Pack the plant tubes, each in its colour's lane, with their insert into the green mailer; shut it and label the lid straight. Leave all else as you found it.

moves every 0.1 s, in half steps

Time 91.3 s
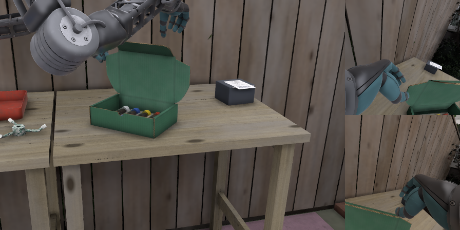C519 R500532542484587547555468577030t515524625i521569625m504569625r487570621e448524424 L440560582568571479469502405028t515475624i521432626m504432625r488431622e310536550

R608508486478498532500e585464550
R606526487484496534500
R587552491492494535500
R567576495498494536500
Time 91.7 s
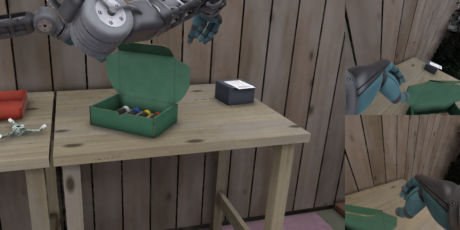C519 R519539539461584538557490582030t515524625i521569625m504569625r487570621e463517435 L440560582568571479469502405028t515475624i521432626m504432625r488431622e310536549

R538594500502494534500
R511602505507496531500
R495590508508498523500
R489566505504500515500
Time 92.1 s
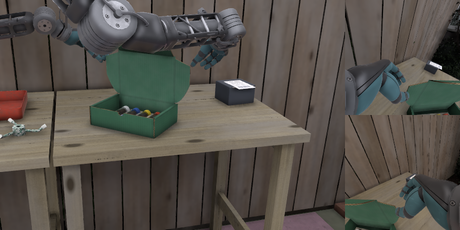C519 R521556540444573539556498583030t515524625i521569625m504569625r487570621e465518447 L440560582568571479469502405028t515475624i521432626m504432625r488431622e310536550

R492536503503500506500
R496516500
hold
hold
hold
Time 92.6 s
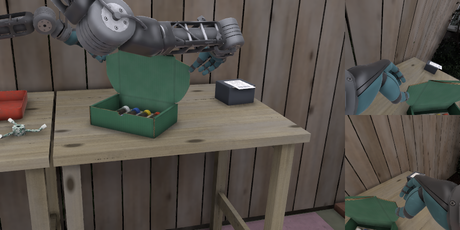C519 R520561541442571540556498583030t515524625i521569625m504569625r487570621e464519449 L440560582568571479469502405028t515475624i521432626m504432625r488431622e310536550

R492504499500502500500t500504499i500499500r500498500 L502504496t500499500i500501500m500501500r500501500
R484510498502504498500t501511497i499495499m500498499 L507508491502498498500
R476522501504506498500t500505499i500499500m500499500 L516520486502494498500e513504487
R473530509502508500500t501510498i500495499m500497500 L524528484502492498500e521504496
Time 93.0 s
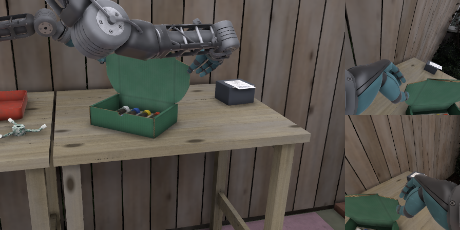C519 R517563541443571543558497582021t516531623i521566625m504568625r487568621e461521446 L441562581569570481471503404026t515474624i521433626m504433625r488432622e311537548

R474528515502508500500t499495502i500501501m500499501 L527526491502492498500e523502507
R480522514500506500500t500503500i500497500m500499500 L523522494502494500500e521502510
R489514507500504500500t499493501i500502500 L513514495500496500500e513500509
R496506504i500501500
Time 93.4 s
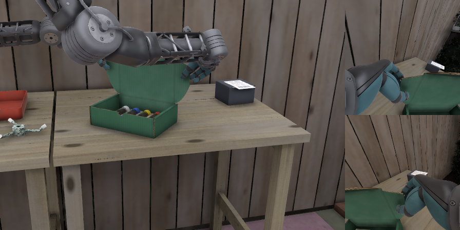C519 R513568543445570546561496579019t516531624i521565625m504567625r487568621e457524446 L446567579570570485476504403026t515474624i521433626m504433625r488432622e316537549

hold
L500502500
Rt500504500i500496500m500496500r500495500 Lt500496500i500506500m500505500r500505500
Rt500504500
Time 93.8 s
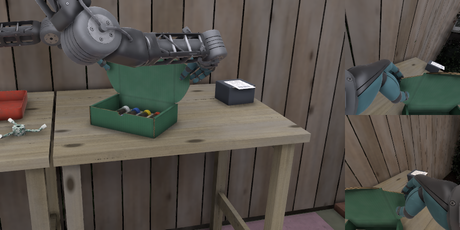C519 R513568543445570546561496579024t515527624i521566625m504566625r487567621e456524446 L446567579570570485476504403024t515473624i521434626m504434625r488433622e316537549

Ri500496500m500496500r500495500 Lt500496500i500506500m500505500r500505500
Rt500503500i500496500m500496500r500495500 Lt500496501i500507500m500505500r500505500
Ri500496500m500496500r500495500 Lt500497500i500506500m500505500r500505500
Rt500503500i500496500m500496500r500495500 Lt500496500i500507500m500505500r500505500
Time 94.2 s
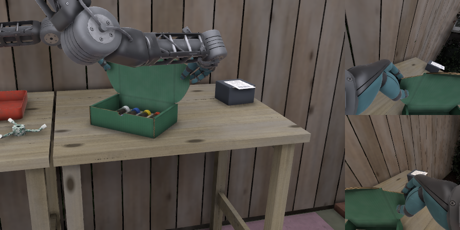C519 R513568543445570546561496579015t515531624i521562625m504562625r487561622e456524446 L446567579570570485476504403013t515469625i521441626m504439626r488439622e316537549

Rt500503500i500495500m500496500r500495500 Lt500494500i500507500m500506500r500505500
Rt500503500i500495500m500496500r500495500 Lm500505500r500505500
Rt500503500i500495500m500496500r500495500 Lt500495500i500504499m500506500r500505500
Rt500503500i500495500m500495500r500495500 Lt500494500m500501500r500505500
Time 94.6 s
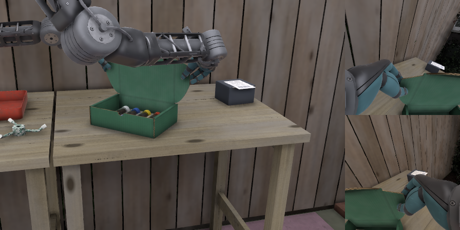C519 R513568543445570546561496579006t515535624i521555625m504557625r487554622e456524446 L446567579570570485476504403001t515463625i521448626m504446626r488446622e316537549

Rt500503500i500495500m500495500 Lt501491497i499507497m500503498r500508500
Rt500503501m500501500 Lt502483493i499511496m500504497
R498500500500502500500t500503499i500497499m500499499r500497500 L500500500500498500500t503477489i499516494m500508496
R496500498500510500500t501512496i499494497m500497498 L498500498500490500500r501505498e505502492
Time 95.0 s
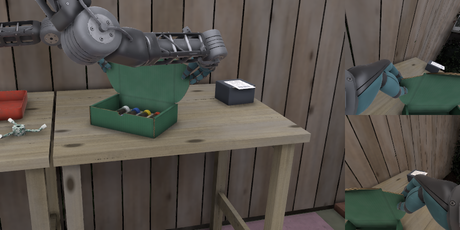C519 R513568543446570546562496579001t515537625i521552626m504555625r487551622e456524446 L446567579570570485476504403000t515462624i523450626m504447625r487451623e316537549

R496502496500520500500t502519491i499489494m500494497 L498500496500480500500t502477490r501505497e509502489
R495502493500530502500t503520491i499489494m500494497r501496498 L499498490500470498500i493511495e516504484
R493500491502536502500t503520492i499488495m500493497r501494497 L499498488500464498500t502475490m501504498e522504482
R491500489502540502500 L498500486498460498500e530504487
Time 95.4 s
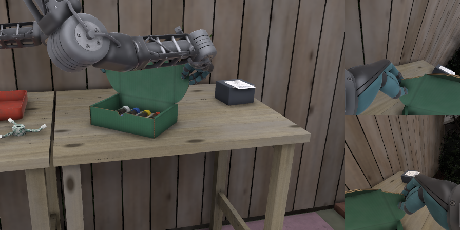C519 R512568543455570556576497565000t515539623i521551624m504554625r487551622e450528439 L446567578572570499495503400000t515463624i523452625m503448625r487452622e319538546

R489500489502540502500 L497500488500460498500e535502494
R489500489502540502500 L500500486500460498500e542500499
R485502488500540502500 L500500482500460500500e548500501
R481502488500540502500 L500500480500458498500e553498492
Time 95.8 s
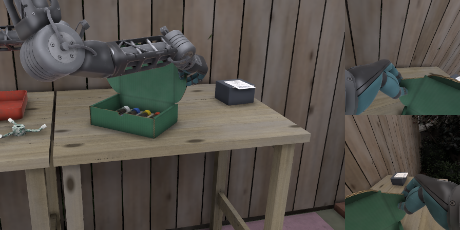C519 R511568540473569567591497541000t514538624i521550625m503554625r487551622e437532435 L445567576570569519524503403000t514463624i522452625m504448625r487451622e327538546

R477502487502540502500 L503500476500460498500e556498470
R473502487502534502500e411522524 L507500473500466498500e553496459
R469502491500528502500e428514514 L511500469500474500500e549494471
R466502496500518502500e452504499 L517498470500482500500e547492493
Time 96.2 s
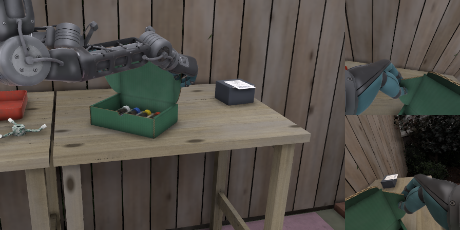C519 R507568538488569572598497519000t515539623i521551625m503554625r487550622e420536438 L445568572564568535545502411000t514463624i522452625m504448625r487451622e337537540

R466502502500510502500e469500489 L521500470500490500500t505475490r502505498e542492507
R467502504e483498488 L521500476e533494512
R473502507i499485493r501499500e491498489 L520500480498500500500t503476490i497515494r501502499e525494509
R483502508t501518492i499485494m501497499e497500494
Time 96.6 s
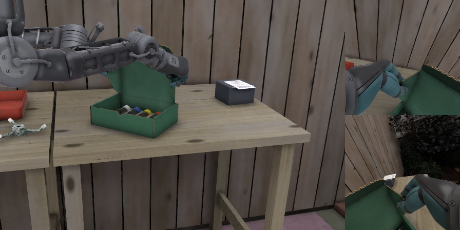C519 R501568537494569572599497511000t517540624i522554626m504551624r488545620e415536435 L449567567561568540552503415000t517461624i521448626m504449624r489456620e344536542

R491502507500498502500
Rt498519492m500499500 L505504494
Lt504477490m500501499r499499500
hold
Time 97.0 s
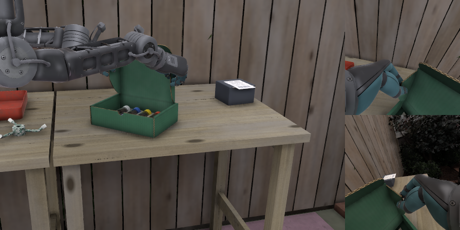C519 R501568538494569573599497511000t518539624i523554626m504551624r488546620e415536435 L449567566561568540553503415000t515461624i517447626m504450624r488455620e345536542

hold
R489504505500494502500t498512495i498490496 L507502493498508500500t502486495i503511497m500501500e499500510
R485504506500490500500t500502500i500498500m500499500 L509502489498510502500t500498499i501502499r501500500e500498520
R481502508500484500500t500498500i500502500m500502500r500502500 L512502485498514502500t500502500i499499500m500498500r501499500e499498524
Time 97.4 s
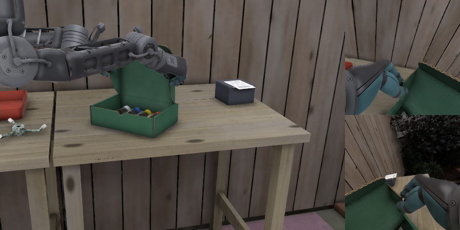C519 R500568538492568572599497514000t519538624i523556627m504550624r488546620e416536434 L450567566562568538550503413000t516463625i518446626m504450624r488455620e345536544

R477502508500480502500t500497500i501503500m500505500r500504500 L516502482498518502500t499504500i498496501m500496500r500496500e497498524
R477502506500480500500t498493499i501510499m500511500r500512501 L516504482498522502500t499506499i498492499m500491500r499487501e494500521
R477502508500478500500t497479499i500518498m500519501r500522501 L516504484498524502500t499519499i500480497m500479502r499476502
R477502508500476500500t496477499i498520497 L514506485498524502500t499522499i503479495m500482501r500481501
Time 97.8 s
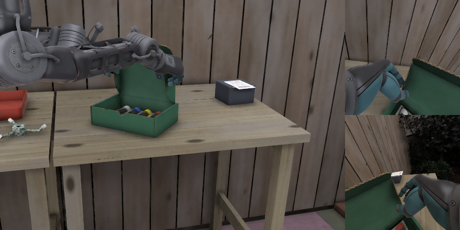C519 R496568538484569571597497525020t518530624i523569627m504560624r488557621e422533428 L453567563566568531539503408018t515470624i516435627m504440625r488443621e344535548

R483502506498476500500t497487500i498513496m500514501r499518500 L513504487498524502500t499513500i504480495m500486501r500483501
R490502503498478500500t499498500i498504496 L507502491500522500500t500502500i504488496r500491500
R496500500500478500500t500504501i498498498 L498500498500520500500i504496498
R511500493500474500500i499493499 L483502506500524500500t500497500i504501500
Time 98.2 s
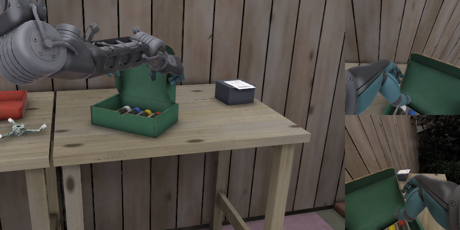C519 R493568538472569567591497542047t515518624i519586622m504574625r487574621e433529421 L454568561570569519523503403047t515482624i521414621m504425626r488426622e340536552

R526502485500470500500i500490500 L470502515500530502500i504505502m501500499r500499500
R536502482498466500500i500489501 L464502520500534502500t500499500i503508503
R542500480498464500500i500490501 L463500522500538502500i502508503
R544498485498462500500i501491502 L463500524500540502500i500507502
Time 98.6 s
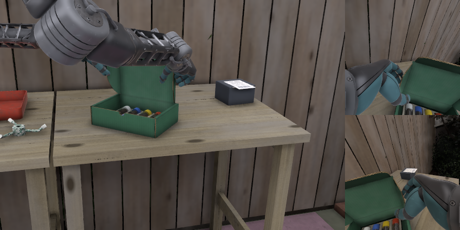C519 R501569534457570557578497563040t516519625i519575624m504574625r487575621e454517417 L447568564572570500497503400042t515481624i524422624m505425625r488425622e326535564

R541498490500460500500 L467500529500540502500i500506501m499501500
R540498504500460500500i501497501 L474500537500540502500i498504500
R543496515500460498500i501501501 L485500545498540502500i498501500
R545494527498458498500i501503501 L492496551498540502500i498500500
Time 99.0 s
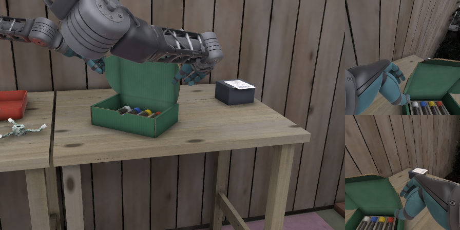C519 R509568535442570542556497583039t516519625i521572625m504574625r487575621e462516429 L442568571568571480469503405040t515481624i522426625m504426625r488425622e315528579

R545494531496460500500 L496496554498540502500
R534496536496460500500 L507496551498540502500
R522498537498462500500 L515498544498538502500
R508498533498468500500 L521498530498530500500
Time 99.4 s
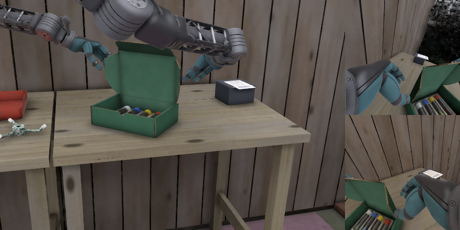C519 R515567542433570523531498595040t516519625i521574626m504574625r487575621e472511453 L443567580559571461444502417040t515481624i522426625m504426625r488425622e313517594

R501500526498476500500 L522500519498522500500
R496502514 L513502505500512500500
hold
hold
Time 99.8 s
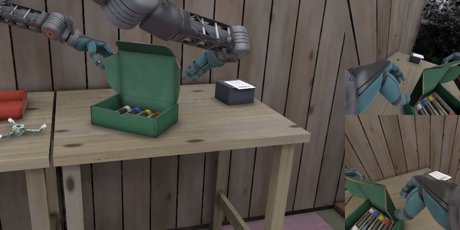C519 R514567544431571517523499597040t516519625i521574626m504574625r487575621e475507464 L446567581556571457437502422040t515481624i522426625m504426625r488425622e316513599

hold
R498500502 L506498497e510496505
R492500501500498500500 L513496489e516498504
R484500500 L518496484e519506496
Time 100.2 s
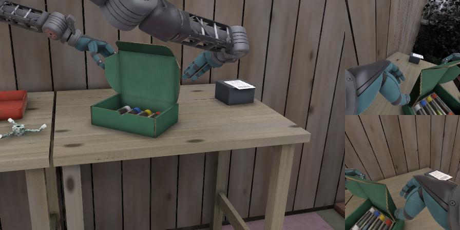C519 R513567544431571517522499597040t516519625i521574626m504574625r487575621e474507463 L447566579556571457438502422040t515481624i522426625m504426625r488425622e318513599

R480500502 L520498478
R476500501 L521500474
R472500503 L521500474
R469500505 L523500476
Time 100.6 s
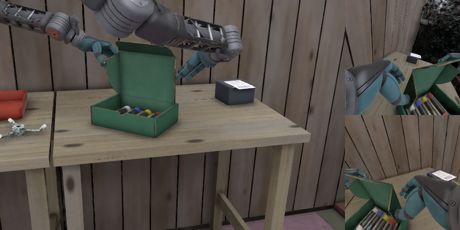C519 R508567545431571517522499597040t515519625i521574626m504574625r487575621e472510458 L452566575556571457438501422040t514481624i522426625m504426625r488425622e322515597

R469500507 L524500481
R473500511 L526500485
R475502511502498498500t501500500 L526502487502502500500t502500500
R476506501504496496500 L516506482504504498500
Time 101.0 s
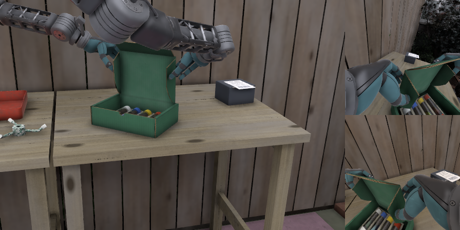C519 R502567546432571516521498598040t514519625i521574626m504574625r487575621e470513455 L457566572555571457437502423041t514482624i522426625m504426625r488425622e327517595

R479512490508492497500 L503510476508508497500t502499501
R480518480511490495500 L493516469511510495500
R482520478511488493500t501501500 L491520471511512495500t502499501
R483522476511486493500 L489524471513514495500t502499500
